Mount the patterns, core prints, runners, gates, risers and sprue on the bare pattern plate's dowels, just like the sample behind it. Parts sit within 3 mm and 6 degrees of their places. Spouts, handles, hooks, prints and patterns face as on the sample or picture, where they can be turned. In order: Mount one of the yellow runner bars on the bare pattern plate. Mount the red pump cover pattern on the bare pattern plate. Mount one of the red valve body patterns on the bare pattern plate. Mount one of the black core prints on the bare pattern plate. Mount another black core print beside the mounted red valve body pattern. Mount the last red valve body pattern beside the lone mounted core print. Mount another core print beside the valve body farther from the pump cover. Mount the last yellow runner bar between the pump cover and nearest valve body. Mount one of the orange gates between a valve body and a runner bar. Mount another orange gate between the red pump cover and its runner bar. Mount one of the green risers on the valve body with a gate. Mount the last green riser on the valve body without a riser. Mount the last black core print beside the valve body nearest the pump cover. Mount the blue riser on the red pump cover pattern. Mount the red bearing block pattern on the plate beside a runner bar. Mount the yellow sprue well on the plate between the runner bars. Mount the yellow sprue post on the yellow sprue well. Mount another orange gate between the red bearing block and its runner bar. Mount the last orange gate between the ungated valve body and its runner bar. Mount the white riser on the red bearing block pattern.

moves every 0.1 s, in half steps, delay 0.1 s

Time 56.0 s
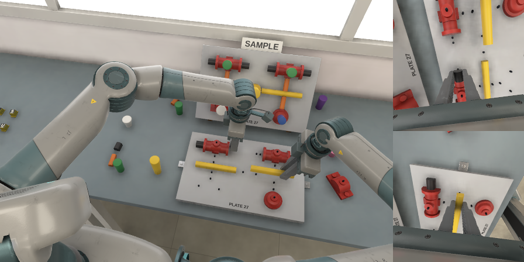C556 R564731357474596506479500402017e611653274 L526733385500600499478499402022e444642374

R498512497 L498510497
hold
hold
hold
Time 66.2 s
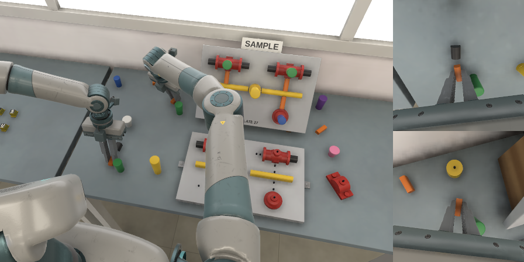C556 R473736449515596521581500441015e513655366 L417740380496597474598500482016e347633382

R505418494 L503458498
R510428483 L503452498
R516444465500498500500 L500450497e498472494
R532466439500494500500 L500450497e498472494
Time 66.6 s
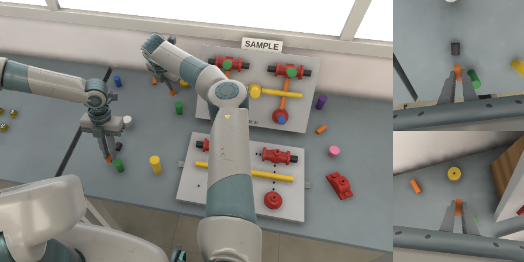C556 R474724448515596522581500441015e518648366 L417733380496597475598500482016e346629381

R547482417500490500500 L500450497e497470492
R560494397498488501500 L502454496
R566500385498488501500 L503458498
R571500381497488500500 L513466500
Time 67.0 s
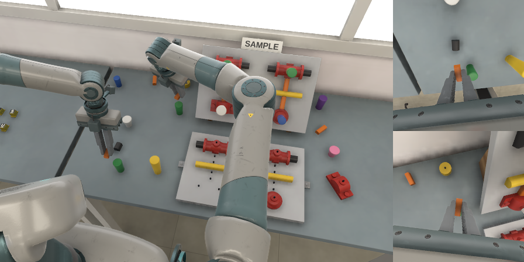C556 R481721434514596523584501446015e539645361 L417725379496597475598500482016e345624379

R575500381497488500500 L526474505
R578500381497488500500 L553484510
R579500383497488500500 L580492517
R582500386497488500500 L607496519500502500500
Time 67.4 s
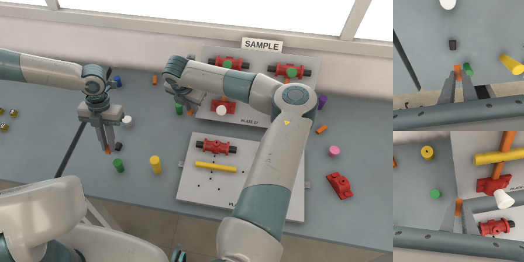C556 R494721415512596524588501452015e559643352 L423721381496597474598500482016e351623381

R586502388497488500500 L624498519e624504535
R587502389497488500500 L634500515
R588500391498488501500 L637498512502502499500
R589500393498486501500 L636498505
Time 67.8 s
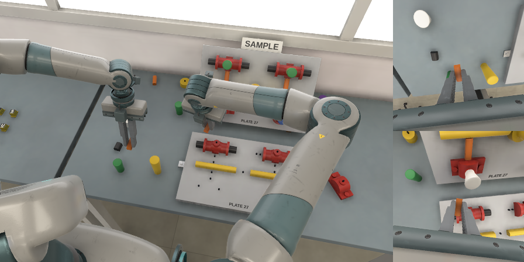C556 R508721397511596525591501458015e577643339 L443721384495596474598500481016e372624387

R591500394497486500500 L636498501
R592500396497488500500 L635498493e631516504
R593498400499488498500 L634498489e633516497
R595498403499488498500 L635500483502502499500e633518490
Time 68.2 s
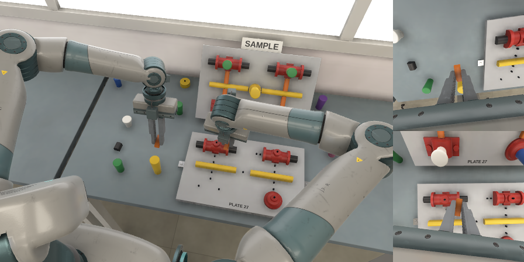C556 R524721379508596525594501466015e594644319 L467721385494596474598500481016e394626388

R596498405500488500500 L634500479e631522484
R597498407500488500500 L631500474e629524478
R599500408499488498500 L627500469e624524472
R593510417499488498500 L618512467
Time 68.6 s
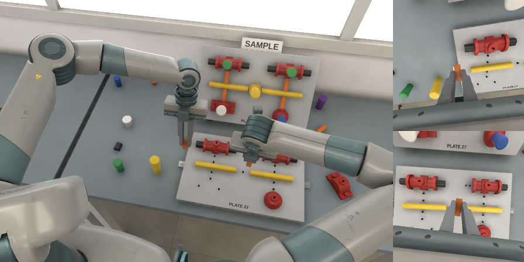C556 R541721364506596526596501473015e606644294 L490721382494596474598501480016e416629385

R583524427499490498500 L603526467
R562544446500492500500 L577546472
R542556463 L550560480502502499500
R523556480499498498500 L524558489
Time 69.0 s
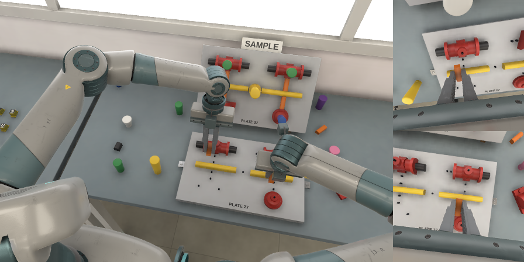C556 R555726352505596526598501478015e611647275 L507726377494596474598501480016e431637381

R508546491 L509548496
R500528497 L502528499
L497512500
Le503502498
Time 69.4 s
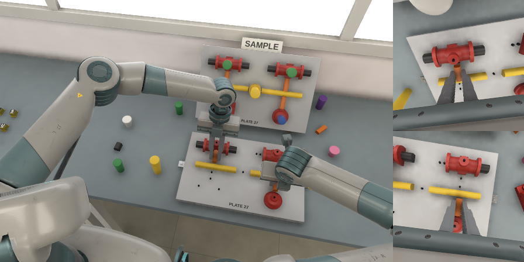C556 R557734351506597525598500479015e611649275 L509734376494597475598500479016e433641380

R498498497
hold
hold
hold
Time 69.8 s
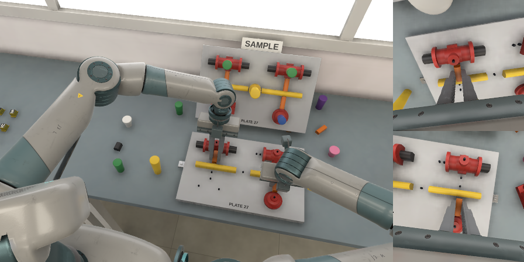C556 R557734351506597525598500479015e611649275 L509735376494597475598500479016e433641380

hold
R496498501 L494498499
R494498502
L494498499
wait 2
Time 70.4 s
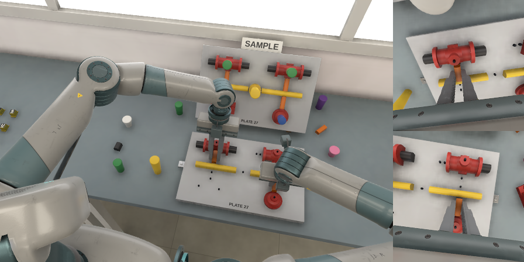C556 R557734351506597525598500479015e611650275 L509735376494597475598500479016e433641380

hold
R497498500501498502500 L495498496499498498500
R497500502 L493500498498498497500
R497502502 L493500498
L496502498
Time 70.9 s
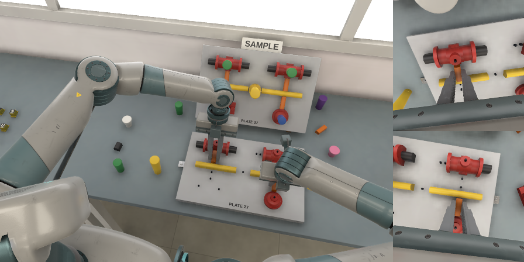C556 R556734352505596526598501480015e611650275 L508735376495596474598499480016e431641381

R497504500 L498504497
R499508498 L498508497
R499514498 L498514497
R499518498 L498518497
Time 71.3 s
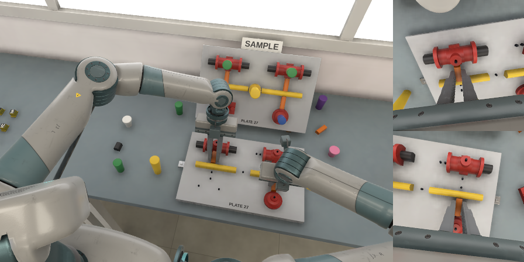C556 R557736352505596526598501479015e611650275 L508736376496596474598499480016e431642381

R496520498 L496520498
R496520498 L496520498
L496518498
hold
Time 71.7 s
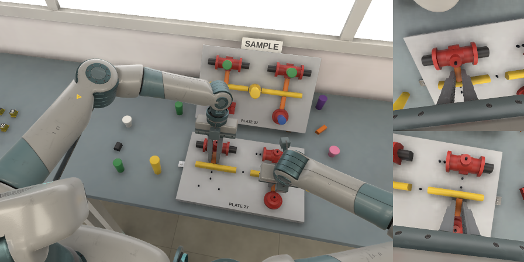C556 R557737352505596527598500479016e611651276 L508737376496596474598499480016e432643381

R496508498 L496510498
R496504498 L496506498
R496502498 L496504498
hold
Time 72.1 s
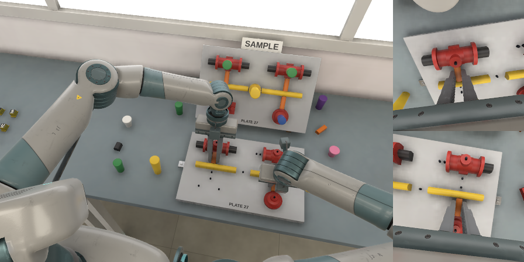C556 R557737352505596527598500479015e611651276 L508737376496596474598499480016e432644381

hold
R496502498498500501510 L496504498500500500510
R496502498498500501506 L496504498500500500506
hold
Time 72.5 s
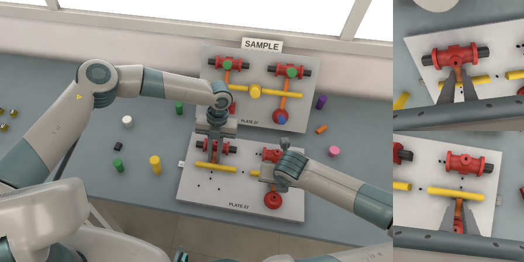C556 R556737352505596526598500479021e611651276 L508738376496596474598499480022e431644381

hold
L499500496
R497490500e500490500 L499488496e506494495
R499480498 L498472497e502482499
R499460498503500500500 L491450504502504499500e491468502
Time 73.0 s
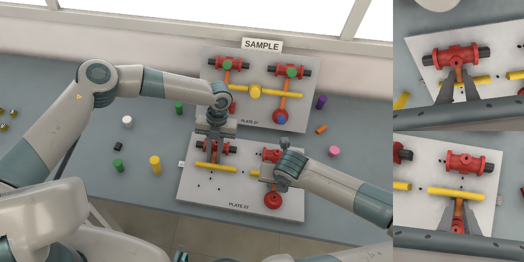C556 R556737352505596526598501479021e611650276 L508737376495596474598499480022e431642381

R496448495 L478436511503508498500e479456506
R487438502 L458436524508516497500
R476438511499500498500 L436448535510522497500
R450448530497500500500 L415468547514530495500
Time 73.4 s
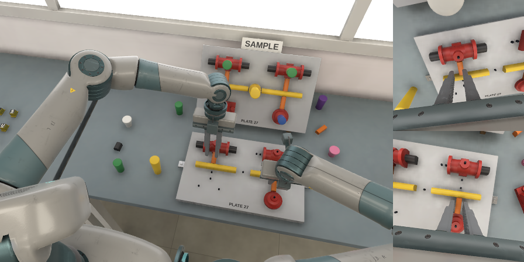C556 R556728352505596527598501479021e611647275 L504727379495597477597498474022e425634383

R426458548494500499500e477476610 L400484550516536495500e412466523
R402474563491500502500e463478643 L389494549517540492500e400466523
R391486575491500502500e447482660 L383498541518542491525e394466519
R386494578491500502500e434486662 L379498529518542491500
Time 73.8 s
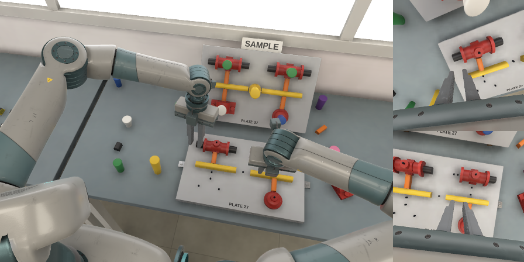C556 R543722360504597524598501479021e605644297 L488725387495599487589498454022e408627387

R385496584491500502525 L378498517517542490500
R388496587491498502500 L378498504516542488500
R390496590491498502500 L375498494516542488500
R393498593491500502500 L377498483515540486500
